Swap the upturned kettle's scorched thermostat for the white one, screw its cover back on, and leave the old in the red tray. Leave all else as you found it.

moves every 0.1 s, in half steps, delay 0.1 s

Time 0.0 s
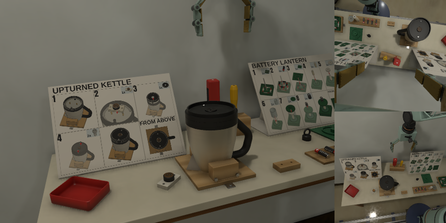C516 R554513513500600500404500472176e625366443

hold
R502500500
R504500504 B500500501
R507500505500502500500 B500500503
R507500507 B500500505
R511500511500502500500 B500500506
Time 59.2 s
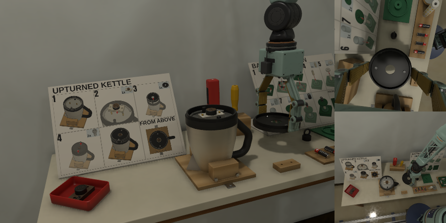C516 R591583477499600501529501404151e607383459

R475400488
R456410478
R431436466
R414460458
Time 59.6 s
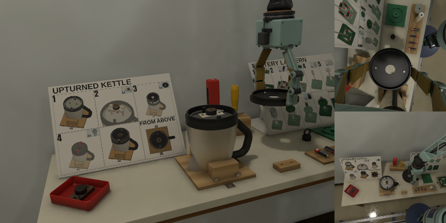C516 R587563475499600501529501404151e618368442

R401484455
R401496449
R401504449
R401504449
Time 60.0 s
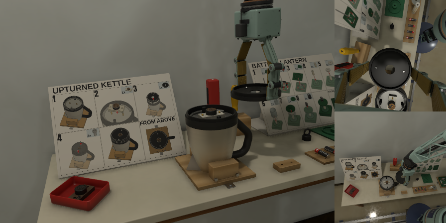C516 R566556464502600502529501404151e610367431

R399504449
R401504451
R407504452
R418504458
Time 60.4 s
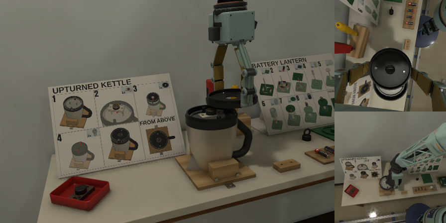C516 R545556453502600501529501404151e599371424

R441504469
R464504481
R481502492
hold
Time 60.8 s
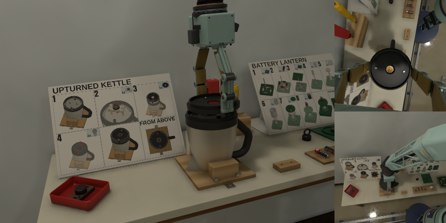C516 R532557446501600501529501404151e592374420

hold
hold
hold
R498506500
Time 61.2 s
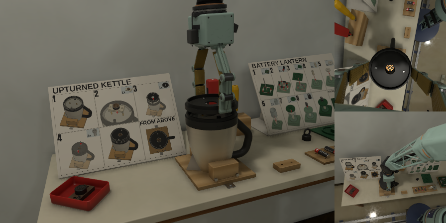C516 R531557446500600500529500404151e592374420

R498512500
R498514500
R500512500
R500512500
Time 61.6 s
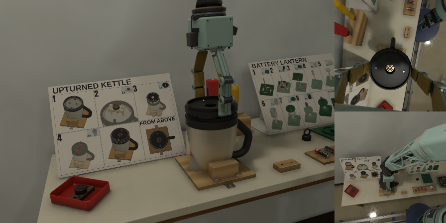C516 R531559446500600500529500404151e590376420

R500512500
R500510500
R500508502
R500508502
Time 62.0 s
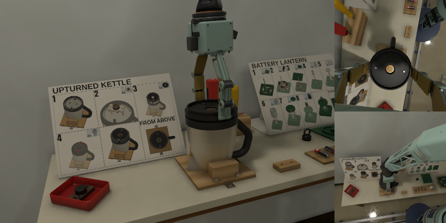C516 R531561446500600500529500404151e588377421

R500506500
hold
hold
hold
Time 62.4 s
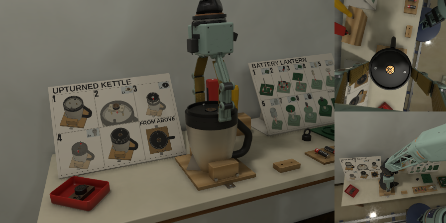C516 R531563446500600500529500404151e588378422

hold
hold
R500502500500500500521
hold
hold
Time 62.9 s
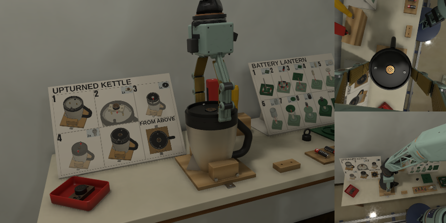C516 R531563446500600500529500404151e588377422

R500502500
hold
hold
R500496500
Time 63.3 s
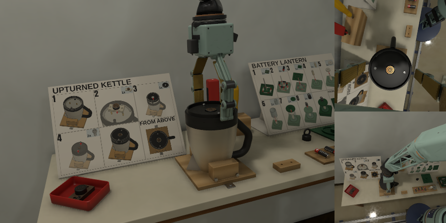C516 R531563446500600500529500404172e588378422

R500480500
R500460500
R500432500
R500412504
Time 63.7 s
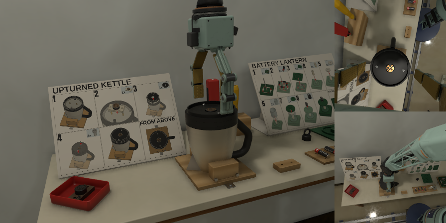C516 R531559446499600500529501404172e591375420

R506418524498502500500
R511442549498504502460
R513470579497504506460
R519488599497506508460
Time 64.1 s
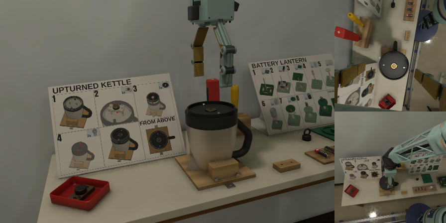C516 R532541454497600500528501404171e602367419

R520498609497508508460
R520500607499508508460
R520498607501508510460
R522500606501508510460
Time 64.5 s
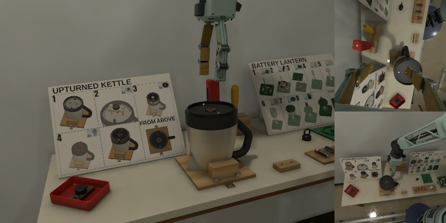C516 R537540476490599497523499403116e608368431

R520498607501508510466
R520498605503508510500
R519498599503506508500
R518498587503506508500
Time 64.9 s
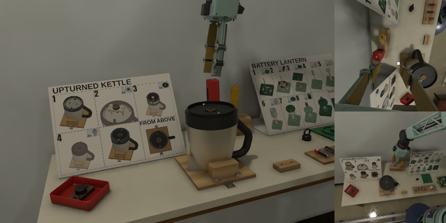C516 R541540499483598496517499401075e613371444

R512498563503506506500
R508500537502504504500
R501500516
R501502506
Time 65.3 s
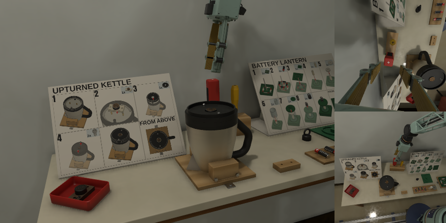C516 R543540511479598496515499401075e616374452

hold
hold
hold
hold
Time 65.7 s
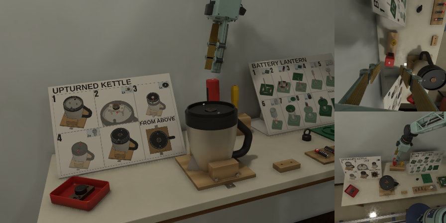C516 R543540512479598497514500401075e616374452

hold
R500518500
R500542502
R498574504500502500500
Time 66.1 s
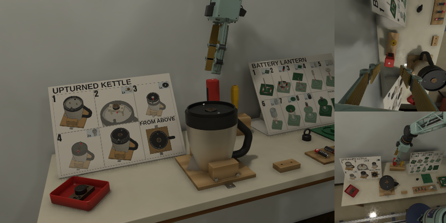C516 R543542512479598497514500401075e616374453

R498594504
R498608502
R500608500
R502594500
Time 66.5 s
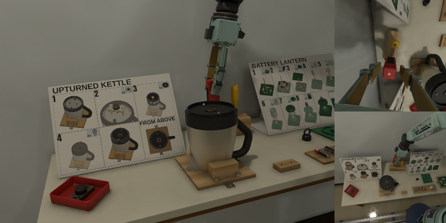C516 R543560512480598496514499401075e608384462

R502578500
R503550492
R502526484
R504508478
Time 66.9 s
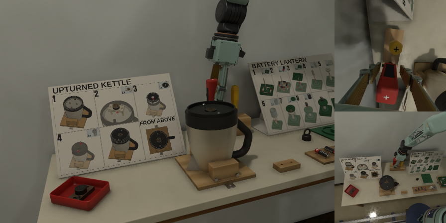C516 R543578511479598497514499401075e601394469

R502504480
hold
R500498496
R499486510
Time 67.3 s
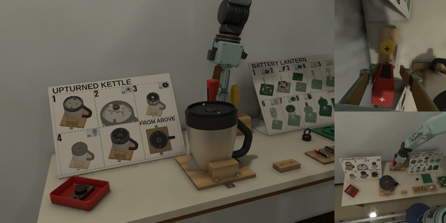C516 R543579508479598498513500401075e600393468

R498474518
R498472520
R496478518
R497486512
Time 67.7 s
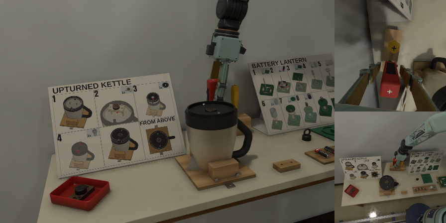C516 R543574511479598497514500401075e602391467

hold
hold
hold
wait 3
R500500500500500500460
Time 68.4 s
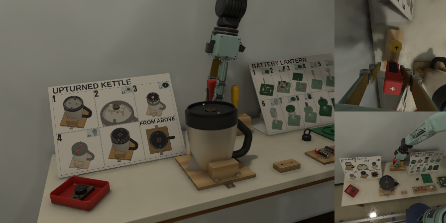C516 R543573513479598497513500401075e603391467

R500500500500500500460
R500500500500500500460
hold
R500500500500500500460
R500500500500500500460
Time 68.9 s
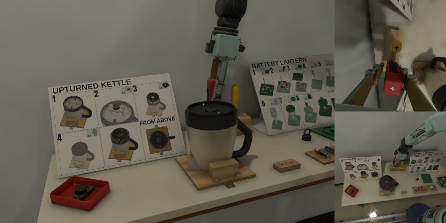C516 R543573513479598497513500401052e603391467

R500500500500500500460
R500500500502500500490
R500490500502500500490
R500472500500500500490
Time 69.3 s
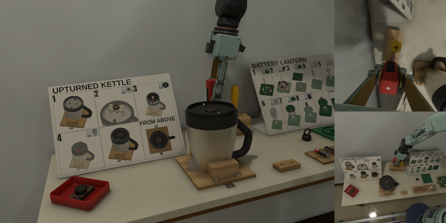C516 R543573512479598497514500401041e603391467

R500444500
R500414500
R500392500
R500388500
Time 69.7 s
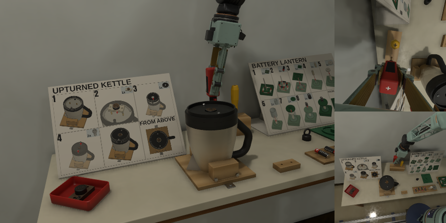C516 R543558512479598498513501401041e607384462

R497392494
R493394485
R485402467
R475410450
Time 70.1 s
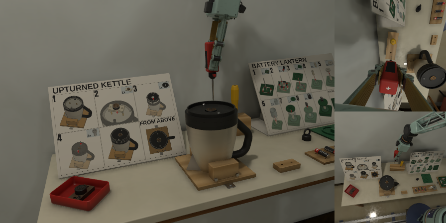C516 R542538511479598498513501401041e617372451

R468428433
R462448417
R457468408
R455484404
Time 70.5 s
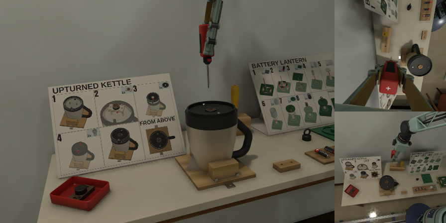C516 R535521494480598499513501401041e620364436

R457494406
R460498413
R468498433
R480498454
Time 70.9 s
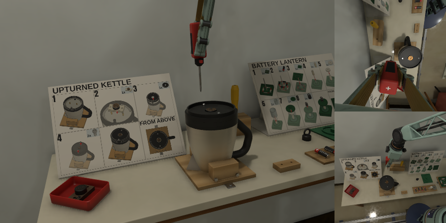C516 R527520477480598499513502401041e618362425

R490500475
hold
hold
R500498500
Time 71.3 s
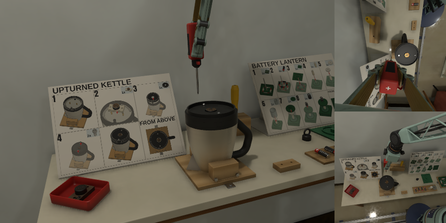C516 R524520470479598498514500401041e617361423

hold
hold
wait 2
R506498481
R512498461502500502500
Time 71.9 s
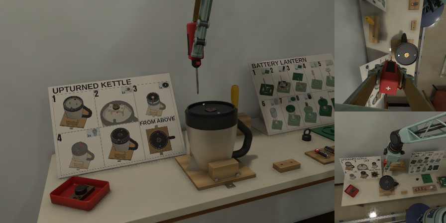C516 R524520470479598497514500401041e617361423

R515498446504500504500
R517502446504500502500
R511514465
R505524485
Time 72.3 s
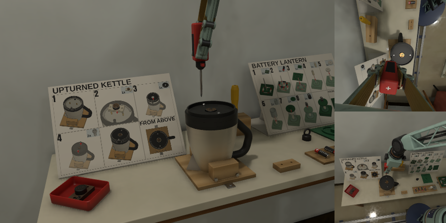C516 R526521461477597500513503401041e621358416

R500526500
R500518502
R500510502
R500510500
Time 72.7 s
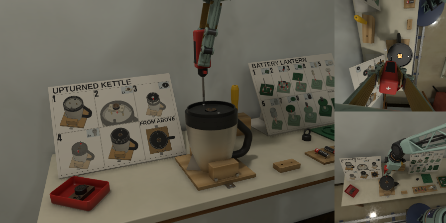C516 R527526458478598499514502401041e618360417

hold
hold
hold
hold
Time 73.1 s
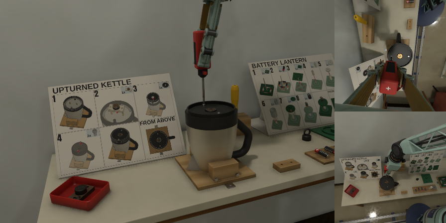C516 R527526458478598499513502401041e618360417

R500510502
hold
hold
hold
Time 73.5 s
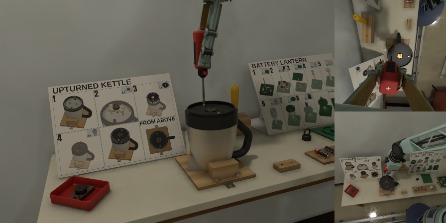C516 R527526458478597499514502401041e618360418

hold
R500510500
hold
hold
